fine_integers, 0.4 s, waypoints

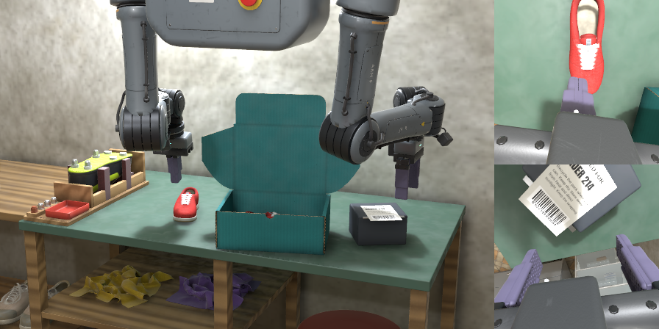R 408 -251 144, 0 0 -100, 100 -4 0, 94. L 381 353 115, 18 2 -98, 12 -99 0, 0. Base. Camera -1396 -601 669, 89 38 -25, 39 -92 0
40847,-25099,14413,22627,21775,36,9400,38067,35284,11471,-31165,-1849,-2862,0,0,0,0

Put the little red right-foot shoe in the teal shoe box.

40827,-25140,14415,22631,21780,26,9400,44301,35117,11123,-31004,-4813,-507,6044,10,8,1
